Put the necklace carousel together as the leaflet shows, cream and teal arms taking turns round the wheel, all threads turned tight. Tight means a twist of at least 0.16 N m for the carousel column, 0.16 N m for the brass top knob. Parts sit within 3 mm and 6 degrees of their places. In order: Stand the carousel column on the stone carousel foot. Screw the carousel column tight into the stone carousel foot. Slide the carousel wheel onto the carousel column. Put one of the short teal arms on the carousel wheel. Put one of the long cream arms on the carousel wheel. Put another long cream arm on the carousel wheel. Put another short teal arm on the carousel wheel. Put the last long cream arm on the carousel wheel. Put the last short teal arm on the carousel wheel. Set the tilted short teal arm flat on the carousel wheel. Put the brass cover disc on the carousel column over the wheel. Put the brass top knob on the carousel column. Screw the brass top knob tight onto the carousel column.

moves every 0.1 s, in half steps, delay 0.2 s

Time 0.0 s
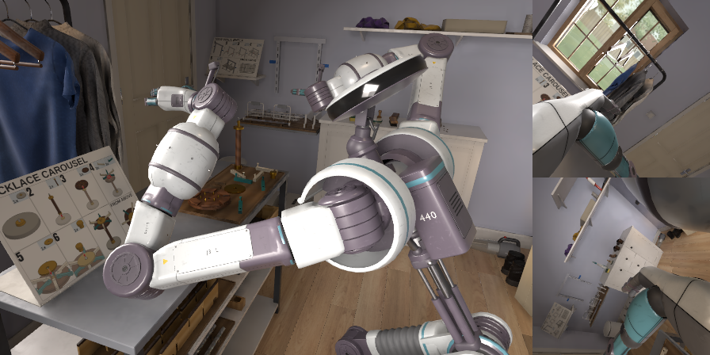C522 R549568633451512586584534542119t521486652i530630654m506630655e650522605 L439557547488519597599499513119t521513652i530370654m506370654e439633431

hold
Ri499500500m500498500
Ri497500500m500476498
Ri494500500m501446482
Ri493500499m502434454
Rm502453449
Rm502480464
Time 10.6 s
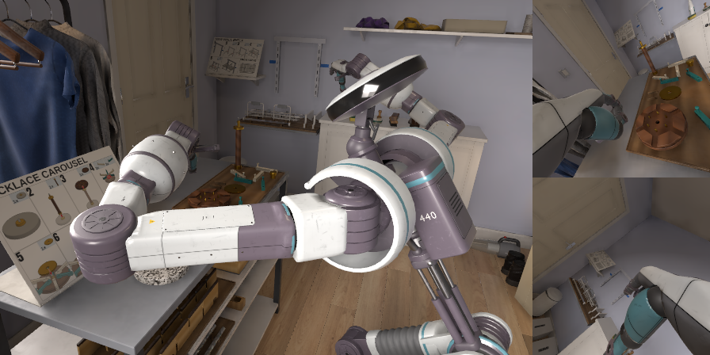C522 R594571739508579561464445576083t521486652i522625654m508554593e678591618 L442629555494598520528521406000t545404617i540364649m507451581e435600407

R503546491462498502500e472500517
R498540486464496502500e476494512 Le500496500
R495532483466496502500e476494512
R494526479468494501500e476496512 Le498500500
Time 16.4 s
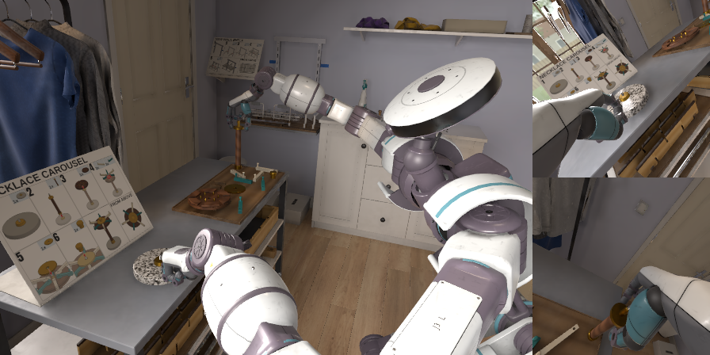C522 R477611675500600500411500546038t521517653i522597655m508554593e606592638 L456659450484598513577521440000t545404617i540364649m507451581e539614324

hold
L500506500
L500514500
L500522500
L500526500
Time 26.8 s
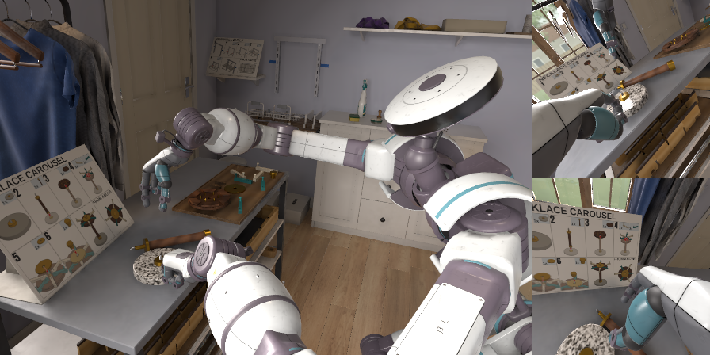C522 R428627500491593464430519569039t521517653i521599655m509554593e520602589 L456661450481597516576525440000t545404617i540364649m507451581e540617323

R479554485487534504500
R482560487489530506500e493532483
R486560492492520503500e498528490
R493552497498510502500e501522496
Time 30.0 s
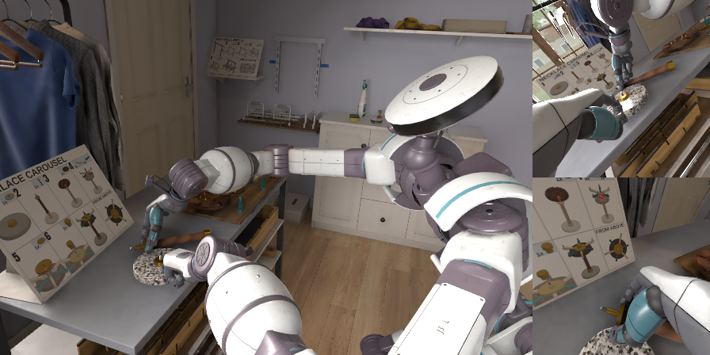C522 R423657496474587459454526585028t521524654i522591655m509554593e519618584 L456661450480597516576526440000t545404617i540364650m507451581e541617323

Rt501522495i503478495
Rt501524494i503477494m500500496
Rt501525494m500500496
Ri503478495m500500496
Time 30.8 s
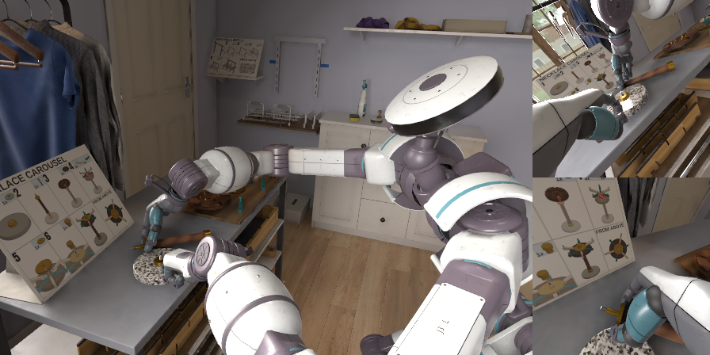C522 R423657496474587459455526585025t522526653i522588654m509555583e519618584 L456661450480597516576526440000t545404617i540364650m507451581e540617323

R498492500502500502500
R502470500507498503500
R504450501509498505500i503477494m500501499
R509440503511500504500
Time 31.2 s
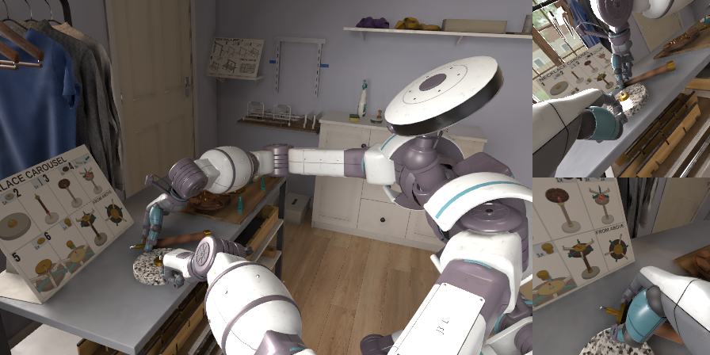C522 R423654496473588460454524585024t522527653i522588655m509555580e519617584 L456661450480597516576526440000t545404617i540364650m507451581e541617323

R513440504513500504500e491462497
R515438504513498504500e494458503
R517442507511498504500e499462508 Li499513504
R522444510511498502500
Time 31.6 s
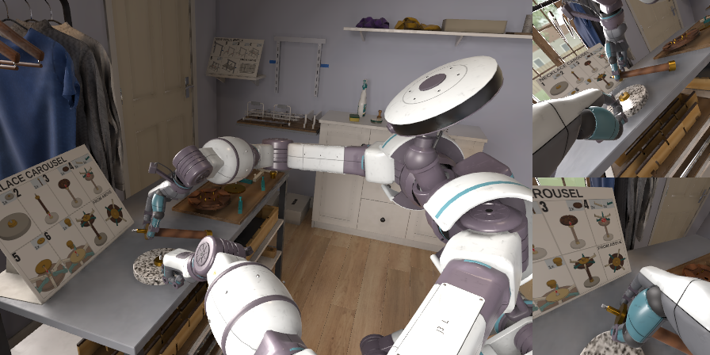C522 R426642497470590467453516587025t521527653i522588655m509556579e518610584 L456661450480597516576526440000t545404617i540364650m507451581e540617323

R522444512510496500500
R527446514510494498500
R529450515510492496500
R531452517507490495500e512468520
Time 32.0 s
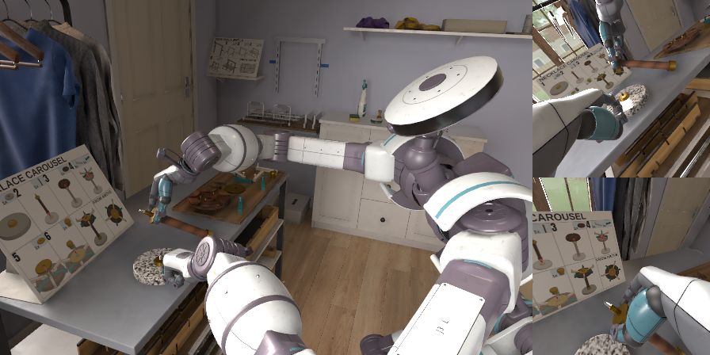C522 R431630500469591473450509586025t521527653i522588655m509556579e519603587 L456661450480597516576526440000t545404617i540364650m507451581e540617323

R532454519505488493500e517468526
R534454521502486489500e519470527
R534458523502482487500e521476529 Li499513504
R537460524502478486500e523474530
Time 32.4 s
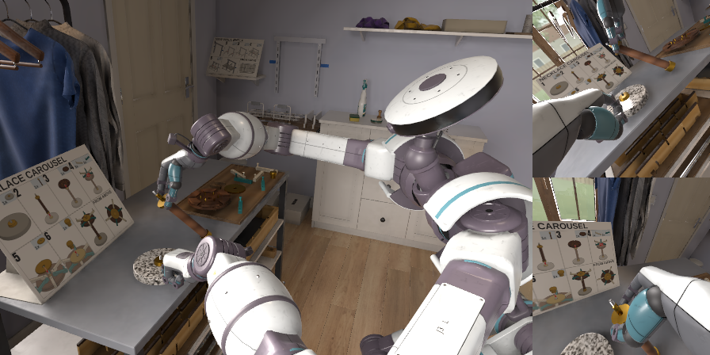C522 R438621503475593474444508582024t521527653i522588655m509556579e522598591 L456661450480597516576525440000t545404617i540364650m507451581e541616323

R539464524506474485500
R539466526508470485500
R541470524512466486500
R538474522514464487500
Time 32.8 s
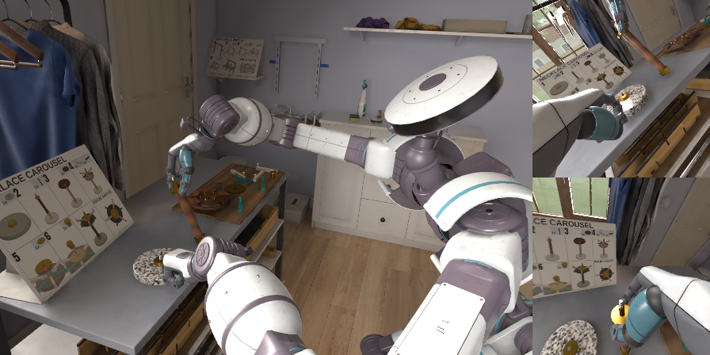C522 R447613508489596474431511571024t522527653i522588654m509556579e527593598 L456661450480597516576526440000t545404617i540364650m507451581e541617323

R536478520516464489500
R534482519519466491500
R533484515521466494500
R533480515522468496500e517474515
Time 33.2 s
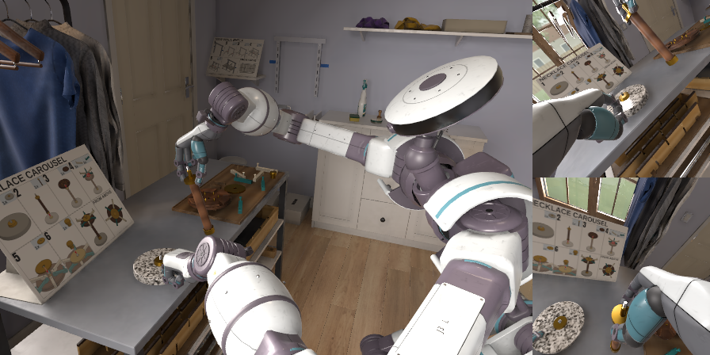C522 R456608513501599484416510553024t522527653i522588654m509556579e531590602 L456661450480597516576526440000t545404617i540364650m507451581e541617323

R531472513518472501500
R526466512513476504500
R522464510507480505500 Li499512504
R518466509505484503500
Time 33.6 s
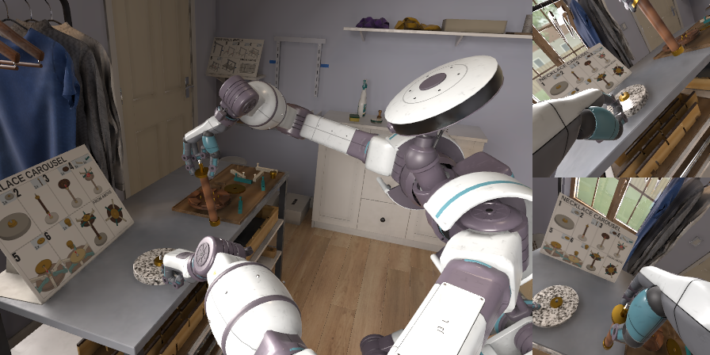C522 R462603516502600497407503536024t522527653i522588654m509556579e535585606 L456661450480597516576526440000t545404617i540364650m507451581e541616323

R511476506505490503500
R505488503502496502500
R498498500 Li499513504
hold
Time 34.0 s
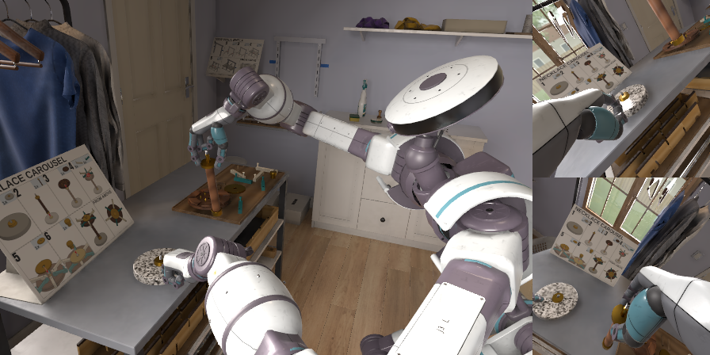C522 R466598518500600500404500529024t522527653i522588654m509556579e537584608 L456661450480597516576525440000t545404617i540363649m507451581e541616323

hold
Rt502520496i503479495
Rt502516497i503483496
Rt501513498i502485497
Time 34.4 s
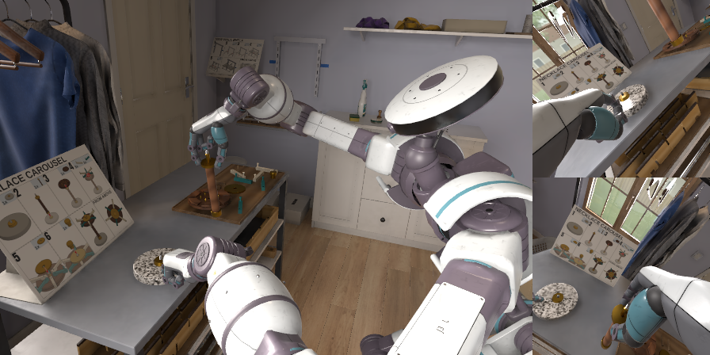C522 R465598518500600500404500529024t522527653i522588654m509556579e537584608 L456661450480597516576526440000t545404617i540364649m507451581e541616323

Rt501512498i502487497
Rt501511498i501489498
Rt501510498i501490498
hold
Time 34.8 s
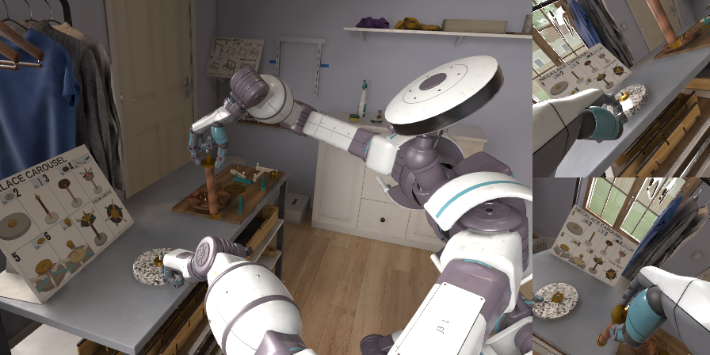C522 R465598518500600500404500529025t522526653i522588654m509556579e537584608 L456661450480597516576526440000t545404617i540364649m507451581e541616323

Rt500509499i501491499
hold
hold
Rt501515497i502485496m500500501
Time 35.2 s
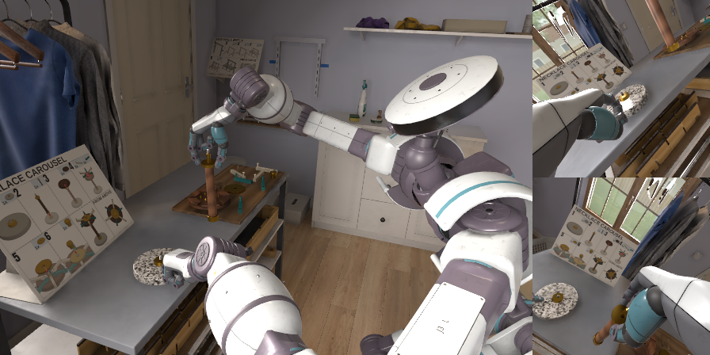C522 R465598518500600500404500529025t522526653i522588655m509556579e537584608 L456661450480597516576526440000t545404617i540364649m507451581e541616323

Rt502524494i504477493
Rt502526494i504475493
Rt502527493i504475493m500500499
hold
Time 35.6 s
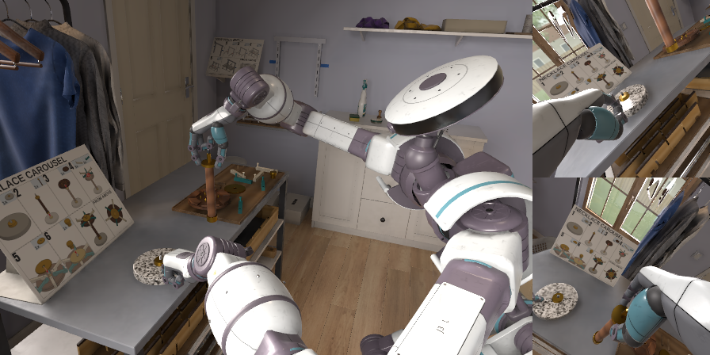C522 R465598518500600500404500529024t522526653i523587654m509556580e537584608 L456661450480597516576526440000t545404617i540364649m507451581e541616323

hold
R487500484500494500500
R474498464498488500500
R460498442498480500500e466494465
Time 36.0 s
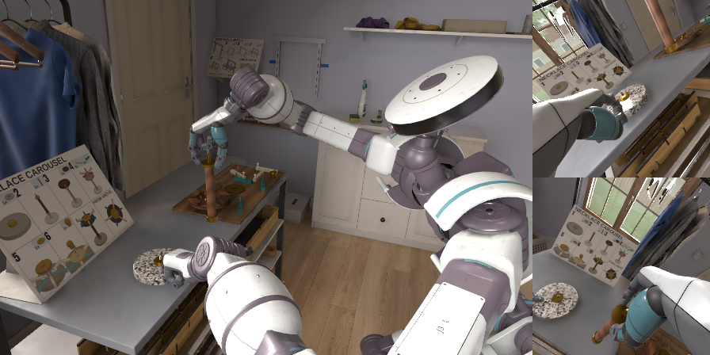C522 R465598517500600500404500528024t522527653i523587654m509556579e537584607 L456661450480597516576525440000t545404617i540364650m507451581e541616323

R449496428496474501500e461498460 Li499513505
R441496415496470501500e453498449
R435496406494468501500
R435498404494466501500 Li499512504
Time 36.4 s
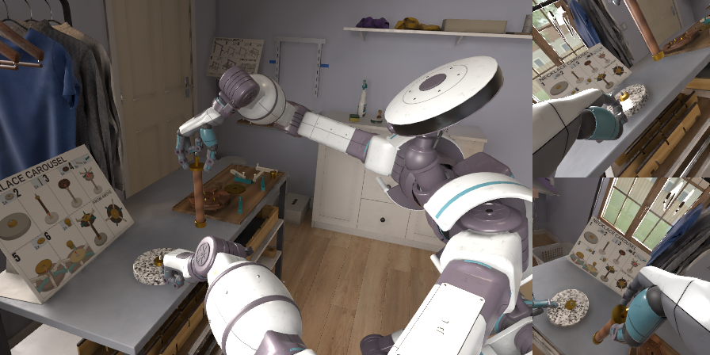C522 R456597503500600498401500511024t522527653i523587654m509556579e529583599 L456661450480597516576526440000t545404617i540364650m507451581e541616323

R435496406494468501500 Li499513504
R443496418494472503500e460504444
R452498433494476503500e470500454
R466500453496482501500 Li499511503
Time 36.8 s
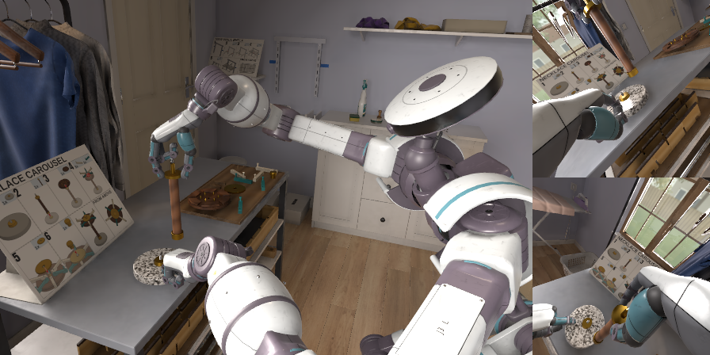C522 R443596484501600495401500489024t522527653i523587654m509556579e518584586 L456661450480597517576526440000t545404617i540364650m507451581e541617323

R477506470498488500500
R485512482
R490514491 Li499512503
R495514497498498500500
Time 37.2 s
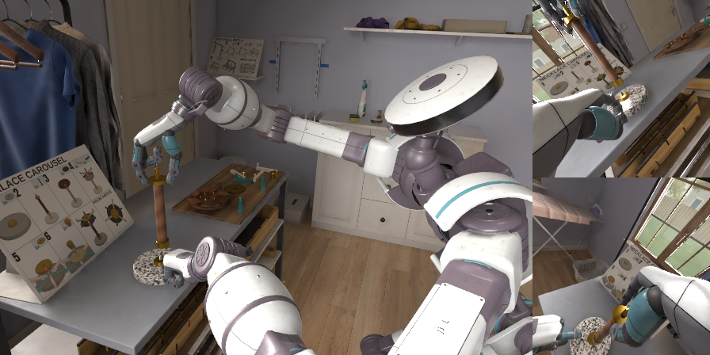C522 R438597477501600494402500480024t522527653i523587654m509556579e515585580 L456661450480597516576526440000t545404617i540363649m507451581e541617323

R498514500
Li499513504
Li499514505
hold
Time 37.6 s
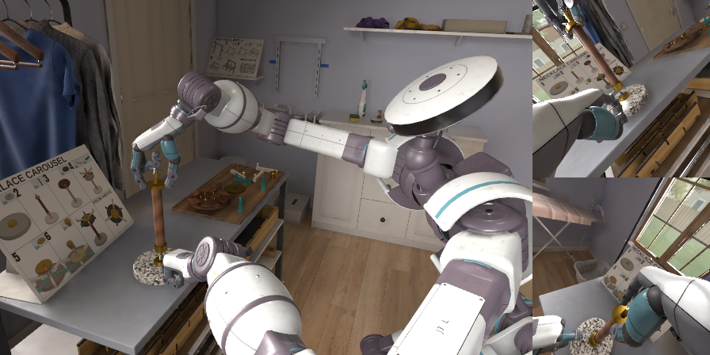C522 R438599476501600493402500479024t522527653i523587654m509556579e515586581 L456661450481597516576525440000t545404617i540364649m507451581e540617323

hold
Li499513504
R498502498
R497504496
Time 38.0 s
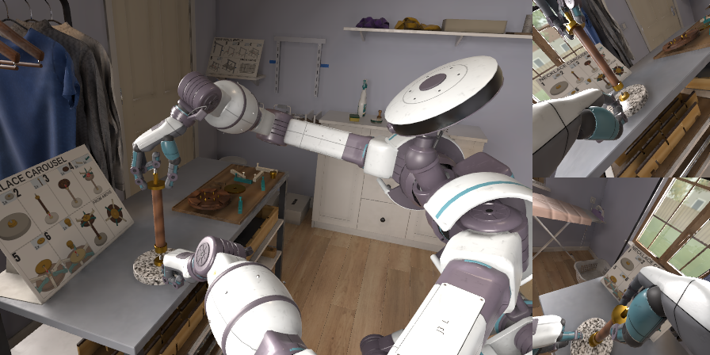C522 R438599476501600493402499479024t522527653i523587654m509556579e515586581 L456661450480597516576525440000t545404617i540364649m507451581e541617323

R497508494
R497512494
R497514496
R498512498
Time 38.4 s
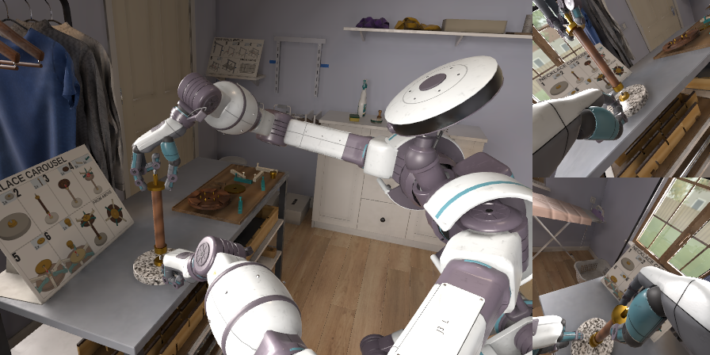C522 R438600476501600493402500479024t522527653i523587654m509556579e515587580 L456661450480597516576525440000t545404617i540364649m507451581e540617323

R498510500 Li499513505
R498508500
R498506500
R496506501
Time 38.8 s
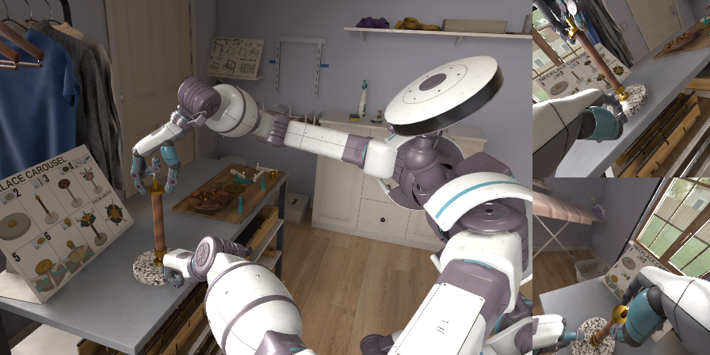C522 R438602475501600493402500479024t522527653i523587654m509556579e515588581 L456661450480597516576526440000t545404617i540364650m507451581e541617323

R496508501 Li499512504
R496510501
R496508501
R496508501 Li499511503
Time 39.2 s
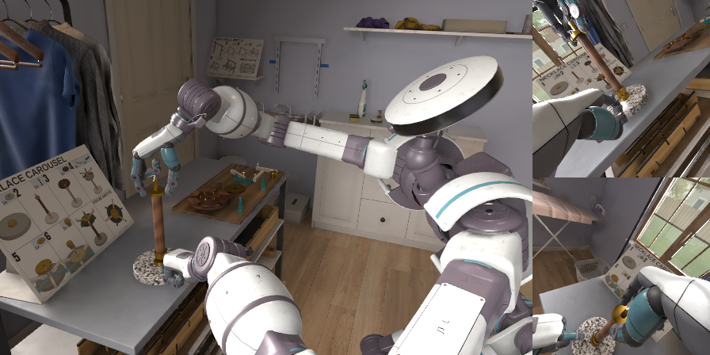C522 R438604475501600493402500479024t522527653i523587654m509556579e515589581 L456661450480597517576526440000t545404617i540364650m507451581e541617323

hold
R498502500
R498500498 Li499512503
hold
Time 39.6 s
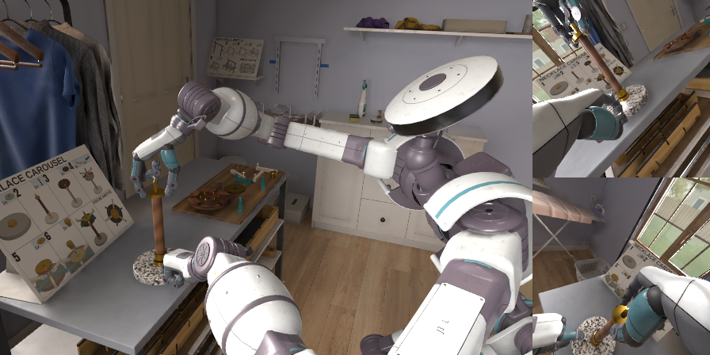C522 R438604476501600493402500479024t522527653i523587654m509556579e515590581 L456661450480597516576525440000t545404617i540364649m507451581e541617323

Li499512504
Li499513504
hold
Rt503525494i503476494
R498502500t501512498i501488498
Rt500499500i501500500 Li499513505
Ri501500500
Ri500500499
Rt500499500i500500499
Ri499501500 Li499513504
Rt500495500i499505500m500500502
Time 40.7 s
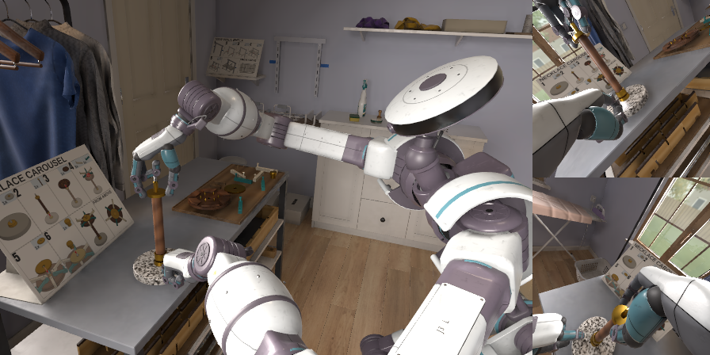C522 R438604476501600493402499479028t521524653i523590654m509556579e515590581 L456661450480597516576526440000t545404617i540364650m507451581e541617323

Rt500492500i499510501m500499507
Rt500491500i500510500
Ri500506500m500499512
Rm500501511
Rt500499500m500502511
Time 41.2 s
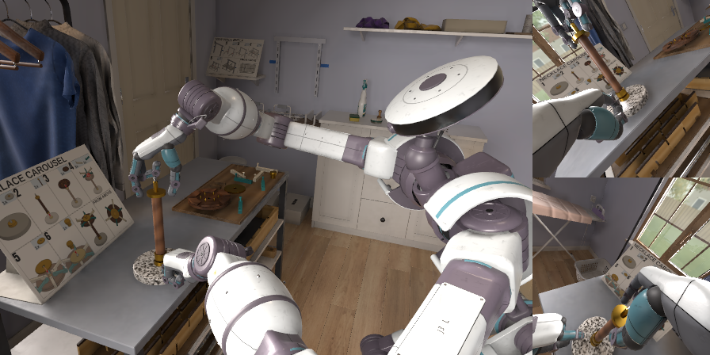C522 R438604476501600492402499479040t521516653i522600655m509554584e515589581 L456661450480597516576526440000t545404617i540364650m507451581e541617323

Rm499502509
hold
Li499512503
Rm500499502
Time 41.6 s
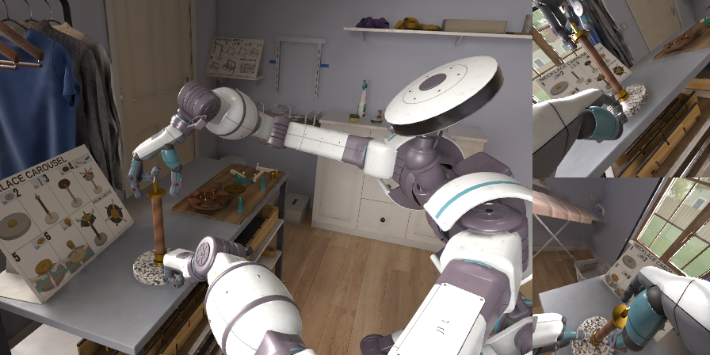C522 R438604476501600493402499479043t521514653i522601655m508556598e515590581 L456661450480597516576526440000t545404617i540364650m507451581e541617323

Rm500498501
Rm501498500
Rm501500500
Rm500500499
R498504500506502501500m500500498 Li499513504
R496504503511502502500m500500497
R496502501511500502500m500500497
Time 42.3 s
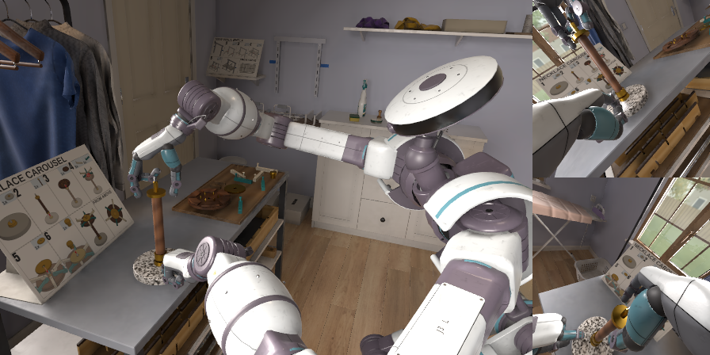C522 R438604476501600493402500479043t521514653i522601655m508555599e515589581 L456661450481597516576525440000t545404617i540364649m507451581e540617323

R496502503508500501500m500500496 Li499513505
Rm500499496
Rm500500497
hold
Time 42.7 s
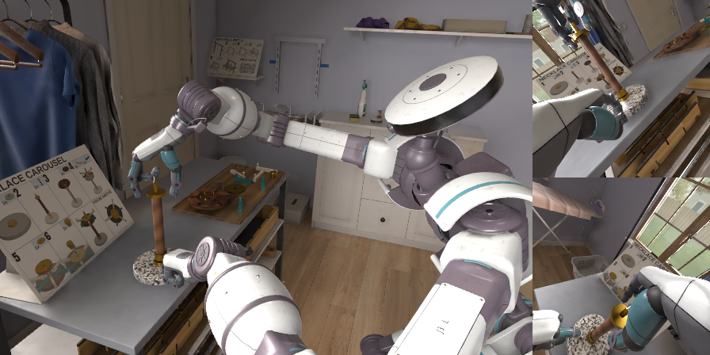C522 R438604477500600499402500480043t521514653i522601655m509555595e514587579 L456661450480597516576525440000t545404617i540364649m507451581e541617323

hold
Rt500502500i500498500
Rt500505500i500495500
hold
Rt500504500i500495500
Rt500504500i500495500 Li500513504
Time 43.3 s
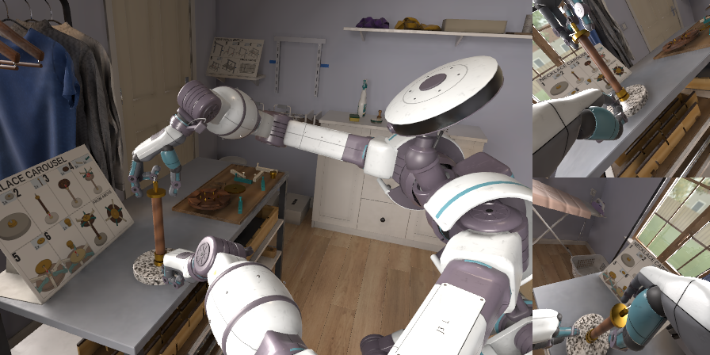C522 R438604477500600500402500480037t521518653i522597655m509555593e514587579 L456661450480597516576526440000t545404617i540364650m507451581e541617323

Rt500504500i500495500
Rt500504500i500495500
Rt500504500i500495500 Li499513503
Rt500504500i500495500
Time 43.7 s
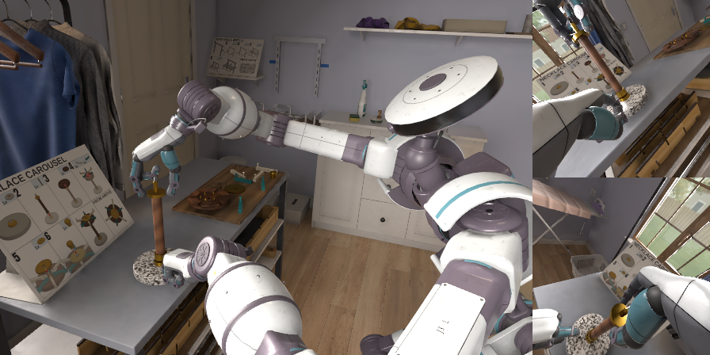C522 R438604477500600500402500480030t521522653i522591655m509555593e514587579 L456661450480597516576526440000t545404617i540364650m507451581e541617323

Rt500504500i500501500
Rt500503499i500497499
Rt501507499i501492499m500500497
Rt501511498i502487498m500499496 Li499514504
Rm500500496 Li499514505
Rt501512498i502488498m500500496
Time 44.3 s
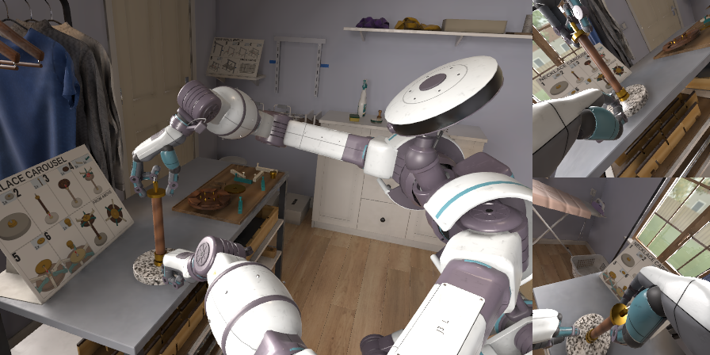C522 R438604477500600500402500480026t521525653i522589655m509555591e514587579 L456661450481597516576525440000t545404617i540364649m507451581e540617323

Rm500500496
Rm500500496 Li499513504
Ri501488498m500500496
hold
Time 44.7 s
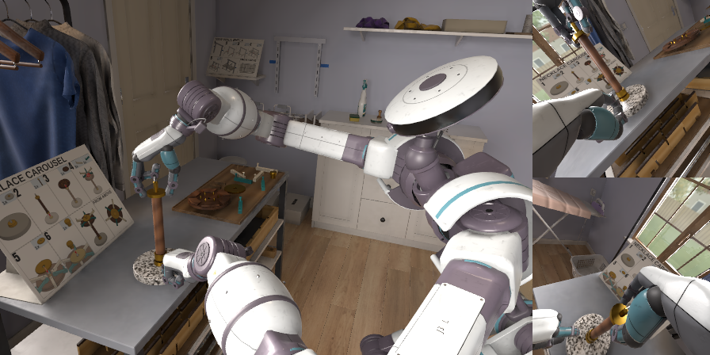C522 R438604477500600500402500480026t522525653i523589655m509554586e514588579 L456661450480597516576525440000t545404617i540364650m507451581e541617323

Rm500500496
hold
hold
Rm500501498
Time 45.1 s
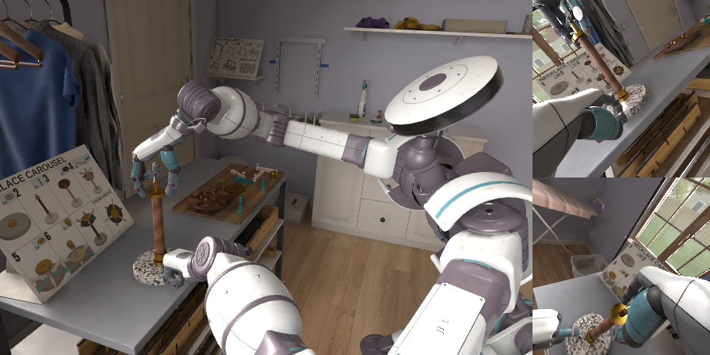C522 R438604477500600500402500480026t522525653i522589655m509555581e514588579 L456661450480597516576526440000t545404617i540364650m507451581e541617323

hold
hold
Li498513504
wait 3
Rt501511498i502490498m500500501 Li499512504
Rt500499500i500501500m500500502
Rt499495500i500505500m500500503
Rt493496500i506503500m500500503
Rt484501500i515499500m500500503
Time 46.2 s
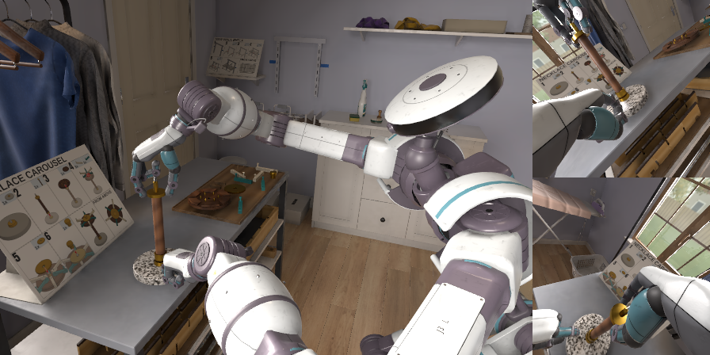C522 R438604477500600500402500480028t522524653i522590655m509556580e514587579 L456661450480597516576525440000t545404617i540364650m507451581e541617323

Rt479507500i521493500m500500503
Rt481510500i518491500
Rt491511500i508490499m500500502
Rt502513500i498488498 Li500513504
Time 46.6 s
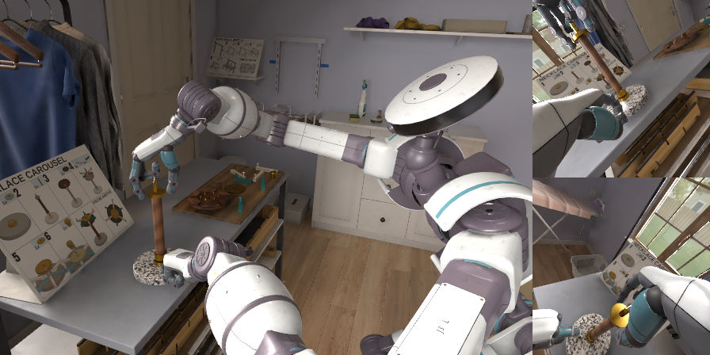C522 R438604477500600500402500480026t502526653i541588655m509555584e514587579 L456661450480597516576525440000t545404617i540364650m507451581e541617323

Rt510515500i493486498m500500502
Rt512509500i493490498
hold
Rt512507500i493492497
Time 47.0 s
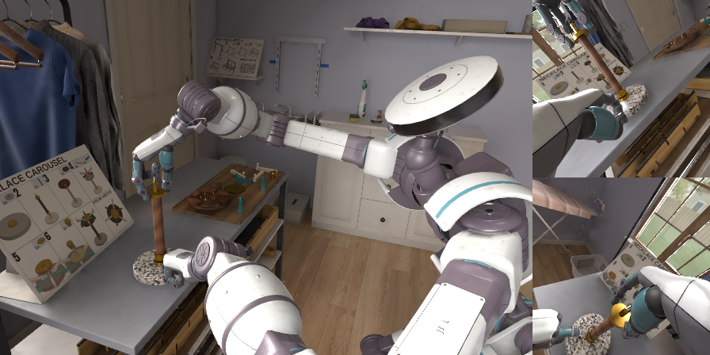C522 R438604477500600500402500480011t499535653i544579655m509555586e514587579 L456661450480597516576525440000t545404617i540364650m507451581e541617323

R498504498t513507499i492493497
Rt515508499i490493497
Rt516508498i489492497m500500501
Rt516510498i490491497
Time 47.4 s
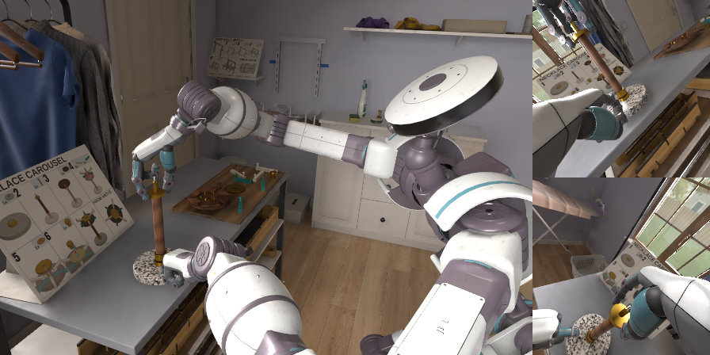C522 R438604477500600499402500480018t504531653i539582655m509555586e514588580 L456661450480597516576525440000t545404617i540364650m507451581e541617323

R498502498502500500500t515511497i491490497
Rt513513497i493489497
Rt506500500i495501500
Rt503498500i498504501
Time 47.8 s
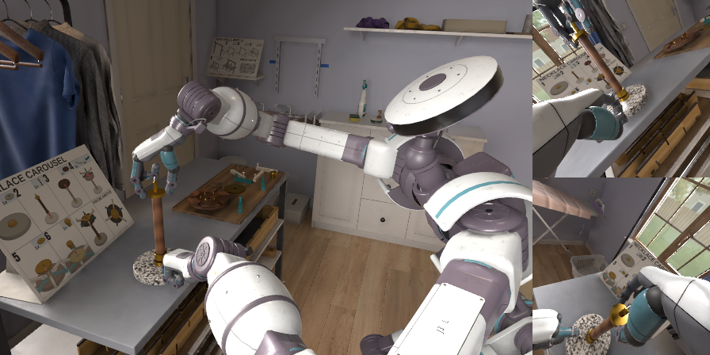C522 R438605477500600500402500480026t517525653i526587654m509555587e514588579 L456661450480597516576526440000t545404617i540364650m507451581e541617323

Rt501496500i500505501 Li499512504
Rt497497500i504503500
Rt488500500i511500500
Rt481505500i519495500
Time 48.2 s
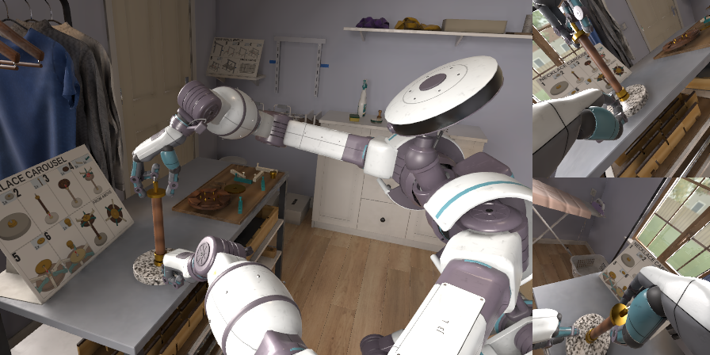C522 R438604477500600500402500480031t521522653i522592655m509555587e514587579 L456661450480597516576525440000t545404617i540364650m507451581e541617323

Rt479510500i520491500
Rt487511499i512490499
Rt498512500i502489499
Rt507513500i494487498
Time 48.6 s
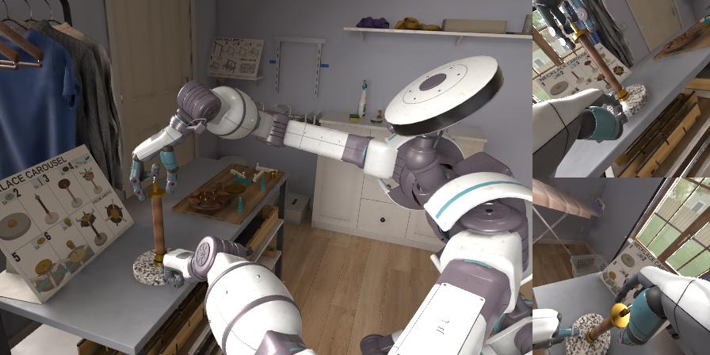C522 R438604477500600500402500480023t499528653i544586655m509555587e514587579 L456661450480597516576525440000t545404617i540364650m507451581e541617323

Rt510513500i493487497
Rt512509501i494491498
Rt512507500i493492497
Rt514507499i492493497
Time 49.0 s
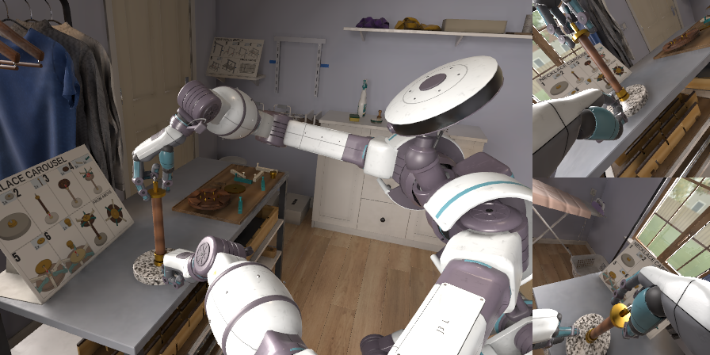C522 R438604477500600500402500480012t499535653i544579655m509556587e514587579 L456661450480597516576525440000t545404617i540364650m507451581e541617323

Rt515507499i491493497
Rt515508498i490492497
Rt516509498i490492497
Rt515511497i490490497
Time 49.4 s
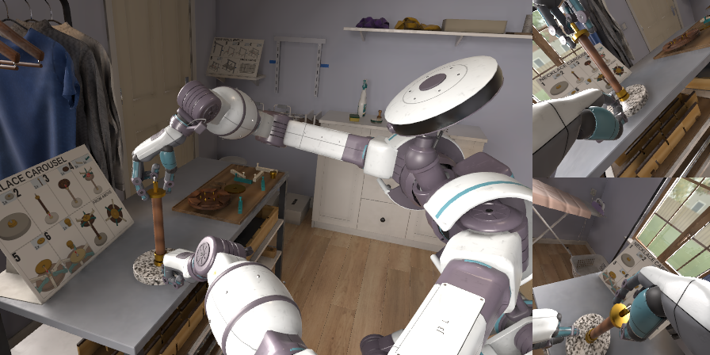C522 R438605477500600500402500480020t506529653i537584655m509555587e514587579 L456661450480597516576526440000t545404617i540364650m507451581e541617323

Rt514513497i492489497
hold
Rt504499500i497503500
Rt502496500i499506500 Li499512504
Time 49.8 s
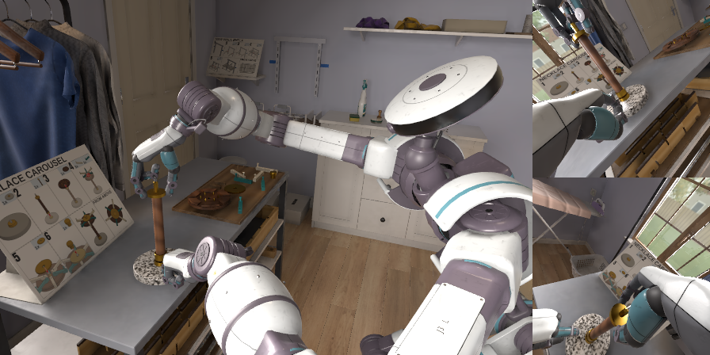C522 R438605477500600500402500480026t519525653i524587655m509555587e514588579 L456661450480597516576526440000t545404617i540364650m507451581e541617323

Rt499496500i501505500
Rt492498500i508502500
Rt483503500i517497500
Rt478509500i520492500
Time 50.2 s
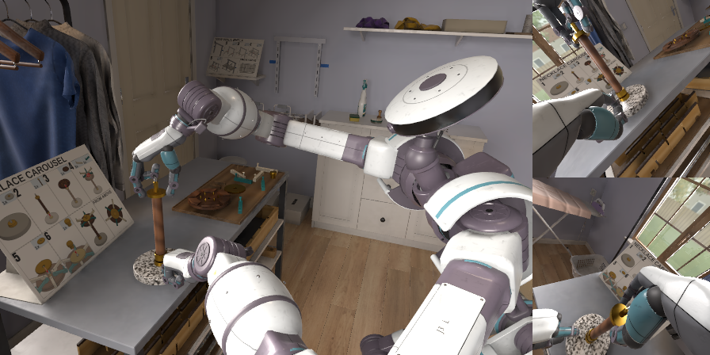C522 R438604477500600500402500480032t521522653i523593655m509555587e514587579 L456661450480597516576526440000t545404617i540364650m507451581e541617323

Rt483511500i516490500
Rt494511500i506490500
Rt505513500i497488499
Rt510514499i493486497
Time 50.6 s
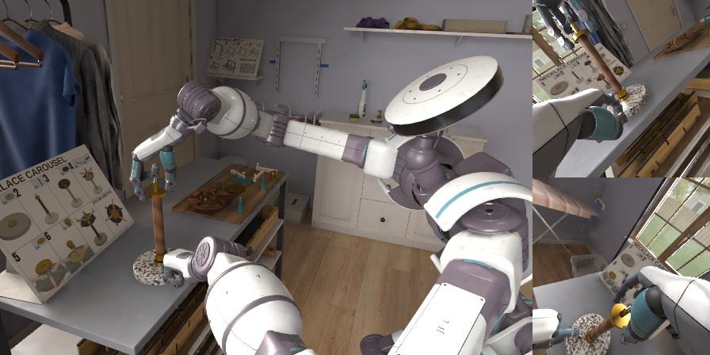C522 R438604477500600500402500480020t497529654i546584655m509555587e514587579 L456661450480597516576526440000t545404617i540364650m507451581e541617323

Rt511510500i493490497
Rt511508500i493492497
Rt513507500i493493497
Rt514508499i492493497
